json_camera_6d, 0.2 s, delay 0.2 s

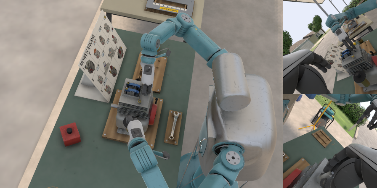R 25 -21 1426, -8 58 81, -12 80 -59, 14, tips 15 33 124, 21 61 126, 4 62 125. L -29 151 1177, -16 27 95, 19 95 -24, 82, tips 15 2 125, 21 -96 126, 4 -96 125. Base. Camera 2169, 9 -58 -81
{"right": {"position": [0.025, -0.021, 1.426], "rotation": [0.989, 0.147, -0.002, -0.120, 0.801, -0.587], "gripper": 0.014, "thumb": [0.015, 0.033, 0.124], "index": [0.021, 0.061, 0.126], "middle": [0.004, 0.062, 0.125]}, "left": {"position": [-0.029, 0.151, 1.177], "rotation": [0.968, -0.140, 0.207, 0.189, 0.952, -0.242], "gripper": 0.082, "thumb": [0.015, 0.002, 0.125], "index": [0.021, -0.096, 0.126], "middle": [0.004, -0.096, 0.125]}, "base": [0.000, 0.000, 0.000]}

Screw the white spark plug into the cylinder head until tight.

{"right": {"position": [0.024, -0.021, 1.427], "rotation": [0.707, -0.538, 0.459, 0.701, 0.615, -0.360], "gripper": 0.014, "thumb": [0.015, 0.033, 0.124], "index": [0.021, 0.060, 0.126], "middle": [0.004, 0.062, 0.125]}, "left": {"position": [-0.029, 0.151, 1.176], "rotation": [0.968, -0.139, 0.207, 0.189, 0.952, -0.242], "gripper": 0.082, "thumb": [0.015, 0.002, 0.125], "index": [0.021, -0.096, 0.126], "middle": [0.004, -0.096, 0.125]}, "base": [0.000, 0.000, 0.000]}
